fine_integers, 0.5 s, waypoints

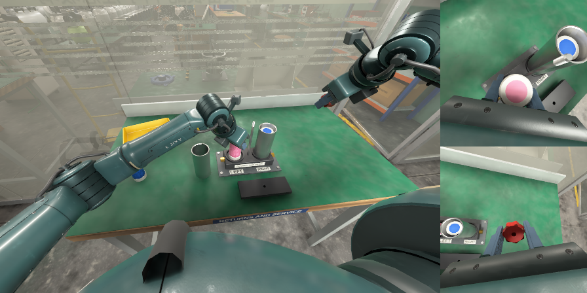R 435 -418 249, 57 -19 -80, 12 -94 31, 41. L 474 -173 100, 29 -45 -84, -84 -54 0, 42. Base. Head -14 45. Camera 108 -20 471, 69 -17 -70, -24 -97 0
43462,-41777,24850,27319,3038,8423,4058,47437,-17276,10013,24442,-13351,7097,4152,0,0,0,-2454,7817

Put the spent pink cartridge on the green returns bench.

43475,-41677,24857,27317,3038,8425,2868,50772,-12406,13582,24424,-13327,7152,2854,-32,11,-1,-2452,7816
